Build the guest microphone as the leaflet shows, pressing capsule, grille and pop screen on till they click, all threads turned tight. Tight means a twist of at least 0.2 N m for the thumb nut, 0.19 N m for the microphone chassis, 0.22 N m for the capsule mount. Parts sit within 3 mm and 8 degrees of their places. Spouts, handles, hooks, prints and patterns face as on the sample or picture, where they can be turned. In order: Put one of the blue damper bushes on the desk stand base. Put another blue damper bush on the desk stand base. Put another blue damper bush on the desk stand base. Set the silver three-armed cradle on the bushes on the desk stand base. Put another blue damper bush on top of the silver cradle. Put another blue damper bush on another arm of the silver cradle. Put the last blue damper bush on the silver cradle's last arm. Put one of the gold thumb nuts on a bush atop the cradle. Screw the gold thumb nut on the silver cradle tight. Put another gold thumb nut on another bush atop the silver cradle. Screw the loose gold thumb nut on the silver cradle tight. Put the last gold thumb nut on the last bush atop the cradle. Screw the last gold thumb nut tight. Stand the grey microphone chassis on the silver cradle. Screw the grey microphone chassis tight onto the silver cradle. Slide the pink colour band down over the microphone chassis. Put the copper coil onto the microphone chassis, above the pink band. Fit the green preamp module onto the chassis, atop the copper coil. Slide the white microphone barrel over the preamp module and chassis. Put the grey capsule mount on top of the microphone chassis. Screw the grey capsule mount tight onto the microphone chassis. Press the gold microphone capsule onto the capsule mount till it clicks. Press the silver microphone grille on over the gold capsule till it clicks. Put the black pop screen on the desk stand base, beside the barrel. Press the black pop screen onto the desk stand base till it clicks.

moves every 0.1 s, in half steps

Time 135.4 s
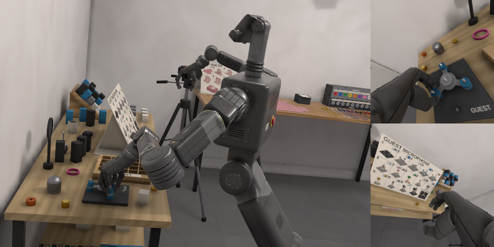C515 R517593758500600500404500529052t515514624i524580625m506580626r490541566l479539560e616566745 L457658576500600500595500531014t515470624i524440626m507441626r490457556l478458551e500604507

R445536518t500488500i500511500m500511500 L497496500i500499500m500499500
R430562521500502500500 L498494501t500501500i500499500m500498500
R424578524 L500480500500502500500t500501500i500498500
R423584525501502502500 L500460500500506500500t500502500i500497500m500497500
R424586524503502500500 L499434498500508500500t500508500i500490499m500489499r500502504l501502502
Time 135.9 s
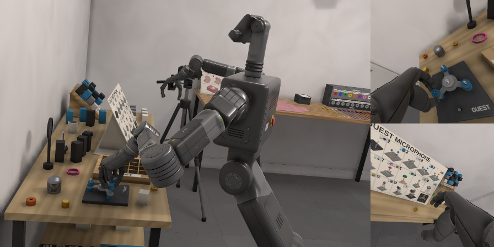C515 R499611764500600499405500530070t515504624i524589625m506589626r490541566l479539560e602569749 L457652576500600500596500528020t515473625i524437626m507438626r490457556l478458551e500602506

R429586523503504500500e434516506 L499420498500510500500t500512499i500486499m500485499r500501504l500501503
R430590521 L499422498500510500500t500510500i500488500m500488500r500502507l501502506
R434592523501502502500 L500442497500508500500t500505500l500501504
R441598518501502502500 L502466499t500501500r500500503
R450600517 Lr500500502l500500502e496488498
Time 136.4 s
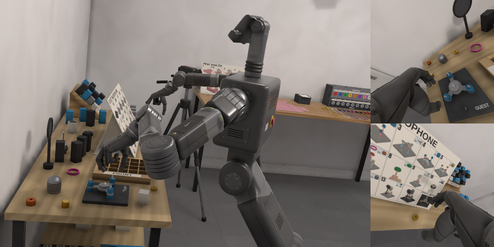C515 R482635769500600500405500532070t515504624i524589625m506589626r490541566l479539560e583576749 L457638576500600500597500522045t515483624i524423626m507424626r490459563l478460557e498595504

R467602510501504502500 L500498500r500500502
R484602505
R496588501 Lr500500502l501500501
R500564500
R503540500
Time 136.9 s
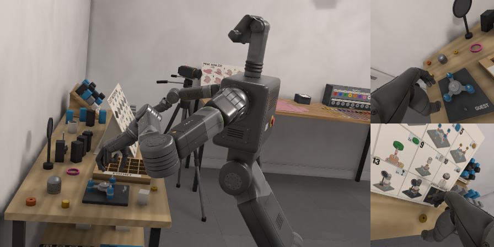C515 R479656770500600500406500533070t515504624i524589625m506589626r490541566l479539560e575585746 L457638576500600500597500523045t515483624i524423626m507424626r490459566l479460559e497594504

R503524500e493504498 Ll500501501
R500510500
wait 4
R502496499
L502498499
R502496499
hold
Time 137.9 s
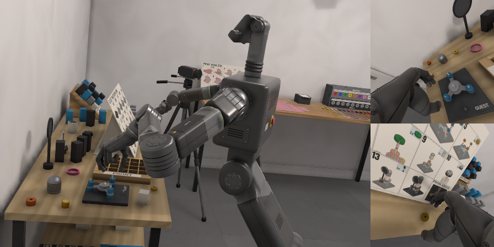C515 R479660771500600500406500533070t515504624i524589625m506589626r490541566l479539560e574586746 L457638576500600500597500523045t515483624i524423626m507424626r490460566l478461560e497594504

hold
hold
R499510498t500508500i500494500m500494500
R499522498t500513500i500488500m500489500
R499530498t500513500i500488500m500488500
R500528500t500511500i500488500m500488500
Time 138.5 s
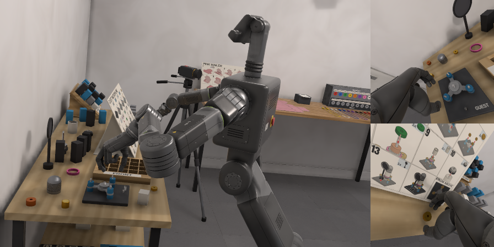C515 R479665771500600500406500533045t515517624i524577625m506577626r490541566l479539560e573588745 L457638576500600500597500523045t515483624i524423626m507424626r490460566l478461560e497594504

R500520500t500510500i500488500m500487500
R502514499t500509500i500488500m500487500
R502506499t500509500i500489500
Rt500509500i500495500m500494499
Rt500500499i500499499m500498499
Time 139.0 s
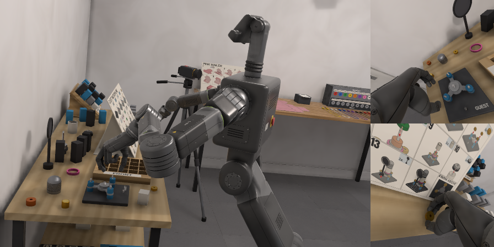C515 R479667771500600500406500533021t514528625i524563626m506563626r490541566l479539560e572589745 L457638576500600500597500523045t515483624i524423626m507424626r490460566l478461560e497594504

Rt501504498i499497498m500497498r500500498l500500499
Rt502509497i499494498m500495498r500500497l500500497
Rt501507498i499496499m500497499l501500497
Rm500497499r500500497l501501497
Rt500507499r500500497l501501497
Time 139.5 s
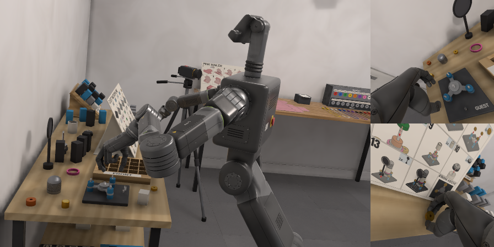C515 R479667771500600500406500533020t515528624i524563625m506562625r490540562l479539556e572589745 L457638576500600500597500523045t515483624i524423626m507424626r490460566l478461560e497594504

Rr500500497
Rr500500497l500500498
R500494497
R501478492500498500500r500501497l500500498
R504458482500494500500
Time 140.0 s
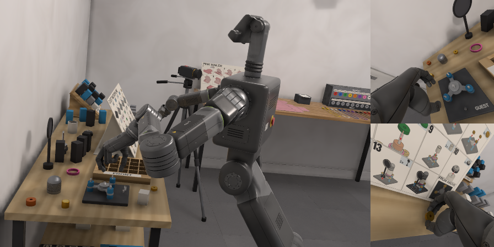C515 R479666770500600500406500533020t515528624i524563625m506562625r491541559l479540553e572589745 L457638576500600500597500523045t515483624i524423626m507424626r490460566l478461560e497594504

R508440458500490500500
R511430433500486500500r499501498l500501499
R512428415500484500500
R513430406499484498500t501509498i499495499m500496499r499501499l500501499
R513436403499484498500t501510498m500495499r500501499l500501499e523472507
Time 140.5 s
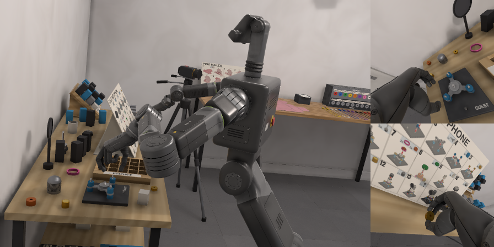C515 R481650753500600500402500522020t515528624i524563625m506562625r490542556l478541551e581582748 L457638576500600500597500523045t515483624i524423626m507424626r490460566l478461560e497594504

R513438403499484498500t501511497i499494498m500495498e518470506
R515440402500484500500e514476505
R513438400498484501500t501512497i499492498m500494498
R512438402499484498500
R513440403499484498500
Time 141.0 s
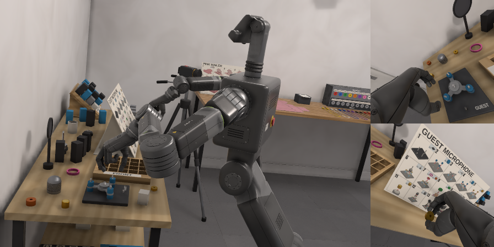C515 R485632726500600500400500506019t515528624i524562625m506561625r490543556l478542551e584576749 L457638576500600500597500523045t515483624i524423626m507424626r490460566l478461560e497594504

R513442403499484498500
R513444406499484498500
R510450419500486500500
R507462438500490500500
R505478468
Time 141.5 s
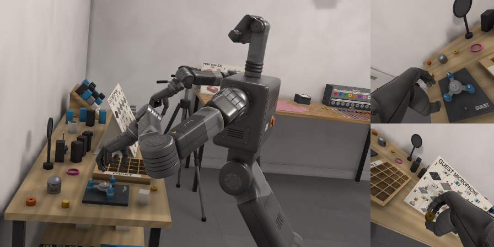C515 R488620706500600501400500495019t515528624i524562625m506561625r490543556l478542551e580574749 L457638576500600500597500523045t515483624i524423626m507424626r490460566l478461560e497594504

R503490488497498500500
hold
hold
R500500500
hold
B500500503
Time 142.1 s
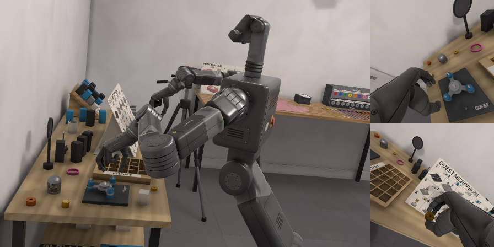C515 R488620705500600500400500495019t515528624i524562625m506561625r490543556l478542551e579573749 L457638576500600500597500523045t515483624i524423626m507424626r490460566l478461560e497594504

B500500510
B500500522
B500500534
B500500545
B499500554
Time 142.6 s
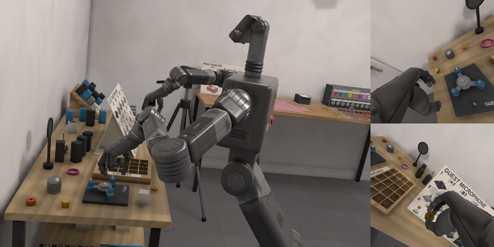C515 R481620699500600500401500487019t515528624i524562625m506561625r490543556l478542551e567574749 L460638568500600500595500530045t515483624i524423626m507424626r490460566l478461560e508594498

B499500562
B499500569
B500500574
B500500579
B500500581
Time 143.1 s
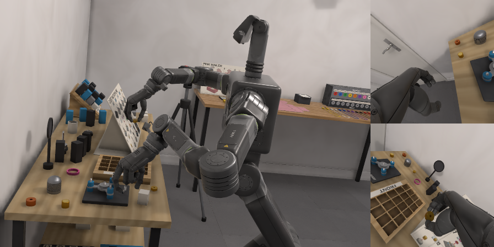C515 R462620671500600500408500461019t515528624i524562625m506561625r490543556l478542551e533574743 L478638539500600500584500554045t515483624i524423626m507424626r490460566l478461560e540594485

B499500582
B499500580
B499500576
B500500571
B500500565
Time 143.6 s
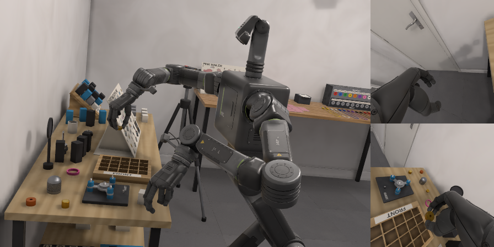C515 R451620638500600500423500437019t515528624i524562625m506561625r490543556l478542551e499573727 L503638516500600500565500576045t515483624i524423626m507424626r490460566l478461560e578594482

Ri499494499 B500500556
B499500548
Rt500511497m500495498 B499500536
Rt500509498i500495498m500496498 B500500525
B500500514
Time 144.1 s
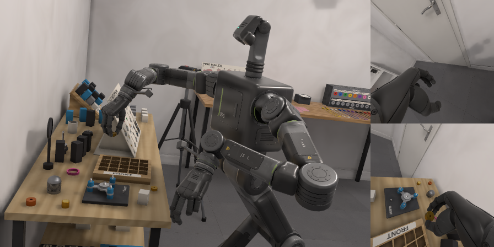C515 R449620619500600500433500426019t515528624i524562626m506561625r490543556l478542551e482573714 L519638507500600500553500585045t515483624i524423626m507424626r490460566l478461560e599594484

hold
hold
hold
hold
hold
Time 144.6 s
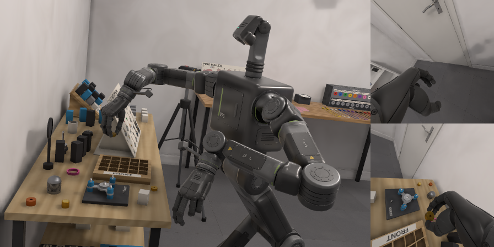C515 R449620618500600500434500425019t514528624i525562625m506561625r490543556l478542551e481574714 L521638506500600500552500586045t515483624i524423626m507424626r490460566l478461560e600594485

R496510485500486500500
R488522468500470500500
R481540445500450500500
R476552428500436500500t502511498
R471564417500430500500t502512497i499495498m499495498
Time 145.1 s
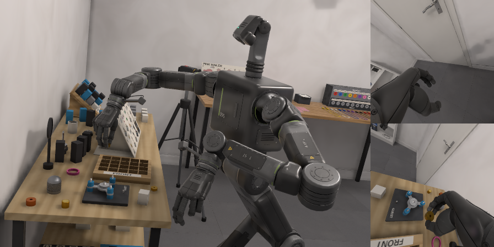C515 R445630605501600500468501405019t515528624i525562625m506561625r490543556l478542551e476577705 L521638506500600500552500586045t515483624i524423626m507424626r490460566l478461560e600594485

R468566413500430502500t502513496i498494498m499494498
R469566415500428502500
R473564420500430502500i499493498m500494498
R480554443498442502500t501512497
R489542466498458502500
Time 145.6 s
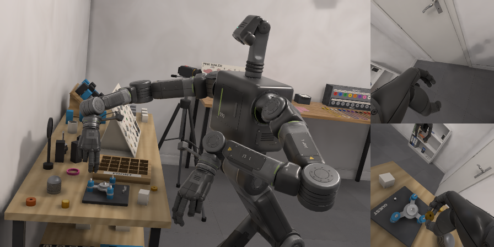C515 R438646586501600500524500403018t515528624i525562625m506561625r490543556l478542551e468589676 L520638505500600500552500586045t515483624i524423626m507424626r490460566l478461560e600594485

R495530489498476502500
R500520500
R499510506500500502500
hold
R500498502
hold
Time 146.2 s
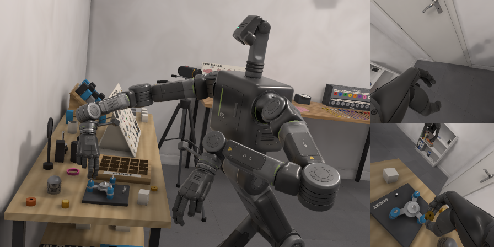C515 R438650585500600500530500405019t515528624i525562625m506561625r490543556l478542551e469592671 L521638506500600500552500586045t515483624i524423626m507424626r490460566l478461560e600594485

hold
R499500504
R499504504
R499510504
R502512502e500500498
R502508502
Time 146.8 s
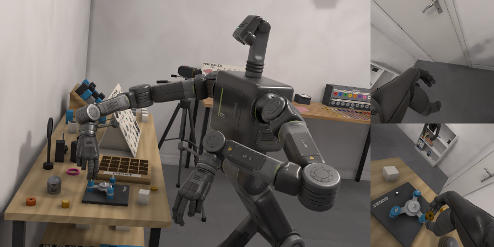C515 R438652585500600500530500405019t515528624i525562625m506561625r490543556l478542551e469593671 L521638506500600500552500586045t515483624i524423626m507424626r490460566l478461560e600594485

Rt501510497m500495498
hold
Rt501508498i499495499m500496499
R502500502t501511498i499494499m500495498
R502504502t502513497i498493498m500494498
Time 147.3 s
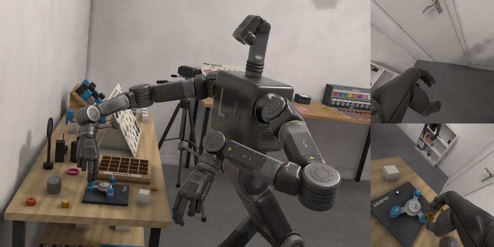C515 R438653585500600500530500405019t515528624i525562626m506561626r490543556l478542551e469592671 L521638506500600500552500586045t515483624i524423626m507424626r490460566l478461560e600594485

R500508502500502500500t502514497
R500506502500516500500t502515496i498492497m500493497
R502502502500534500500i499492498
R499500504500554500500t501516496i499492498
R499500504500566500500
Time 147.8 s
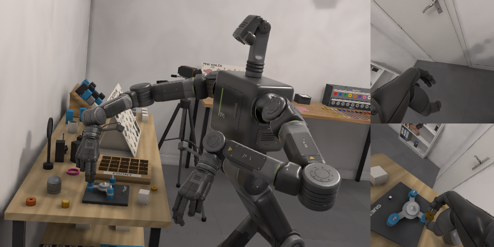C515 R438654585500600500502500400018t515528624i524562626m507560625r490543556l478542551e469592675 L521638506500600500552500586045t515483624i524423626m507424626r490460566l478461560e600594485

R501500504500566500500t502518495i498491497m499492497e497476534
R502500502500562500500t502520494i498490497m499491496
R500500502500562500500t502517495m499491497
R502500502500562500500t503519494m500491496
R502500502500566500500t503520493i498489496m500491496
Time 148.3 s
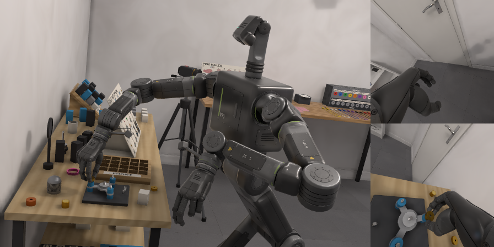C515 R438654585500600500449500414018t514529624i524562626m506561626r490543556l478542551e469588681 L521638506500600500552500586045t515483624i524423626m507424626r490460566l478461560e600594485

R502500502500576500500
R502500502500588500500t503520494m500490496
R502500502500598500500
R502500502500602500500e503530434
R502500502500604500500
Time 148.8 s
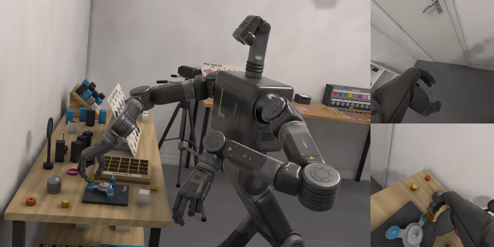C515 R438654586500600500403500478018t514528624i524561625m507560626r490543556l478542551e470596673 L521638506500600500552500586045t515483624i524423626m507424626r490460566l478461560e600594485

R502500500500608500500e507524406
R502500500500608498500
R502500500502606498500
R502500500502602498500t505521494i498491497
R504500501502584498500e521508418
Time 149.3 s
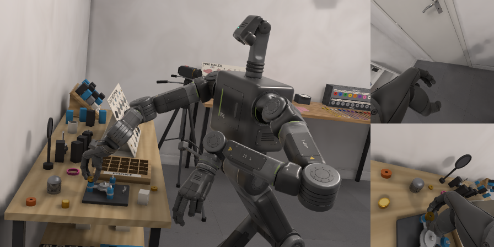C515 R438654586500600500418500558018t513528624i524561625m507560626r490543556l478542551e474602649 L521638506500600500552500586045t515483624i524423626m507424626r490460566l478461560e600594485

R504500501500562498500e512494441
R502500500500534498500
R502500500500514498500
Rt506521493i498490497m499490496
hold
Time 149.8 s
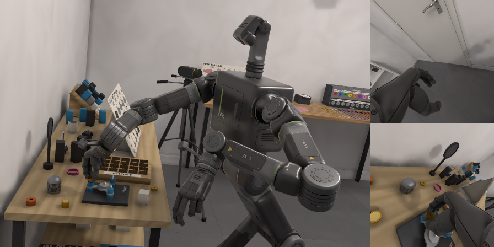C515 R438654586500600500439500579018t515528624i524562625m507561626r490543556l478542551e475601641 L521638506500600500552500586045t515483624i524423626m507424626r490460566l478461560e600594485

R502500500500498500500t504516496i498492498m499492497
R500500500500494500500t501505499i499497499m500497499
R500500500500486498500t499499500i500500499m501500500
R500500498500470498500t499499500i500501500m501501500
R502500498500452498500t499498500i500501500m500502500
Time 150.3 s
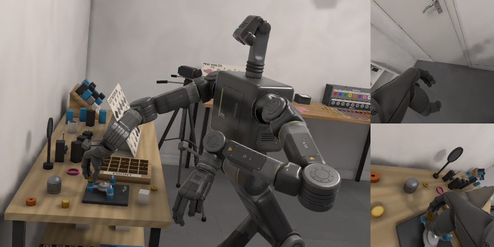C515 R438654586499600500428499569022t514526624i524564626m507563626r490543556l478542551e475601644 L521638506500600500552500586045t515483624i524423626m507424626r490460566l478461560e600594485

R502500498498428498500t500498500i500502500m500502500e480486560
R502500498498408498500t500495500i500506500m500506500r500499502l500499501
R502498500500398498500t501498500m500507499r500497503
R502498502500396498500t501500500m500506499r500498506l500499504e485476591
R501498504500396500500i500501500m500502499r500499504
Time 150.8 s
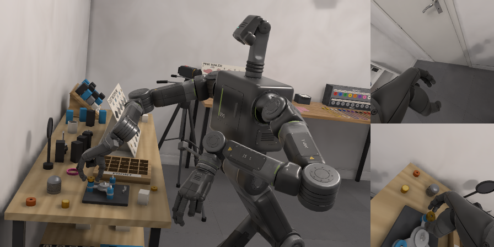C515 R438654585500600501400500493032t515524624i524570626m507571625r490540560l478540553e470597663 L521638506500600500552500586045t515483624i524423626m507424626r490460566l478461560e600594485

R501498504498396500500m500499500r500500503l501499506
R499498504498398500500r500501504l501500503e496470570
R499496504500402500500l500500503
R500498502500410498500r500500502l500500502
R498496502498420498500r500500502
